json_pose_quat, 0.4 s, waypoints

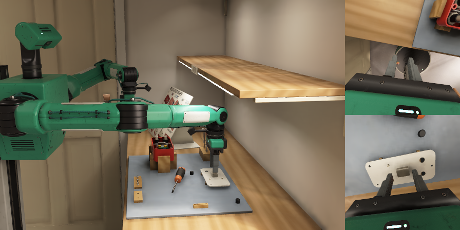R 763 -77 62, -1 1 -100, -8 100 1, 48. L 401 278 178, 0 0 -100, 11 -99 0, 26. Base. Camera 595 -1499 577, 0 98 -21, 100 -1 -1
{"right": {"position": [0.763, -0.077, 0.062], "rotation": [0.005, 0.038, -0.999, -0.005], "gripper": 0.048}, "left": {"position": [0.401, 0.278, 0.178], "rotation": [0.000, 0.999, 0.053, -0.002], "gripper": 0.026}, "base": [0.000, 0.000, 0.000]}

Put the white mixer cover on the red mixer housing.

{"right": {"position": [0.765, -0.077, 0.037], "rotation": [0.005, 0.047, -0.999, -0.007]}}
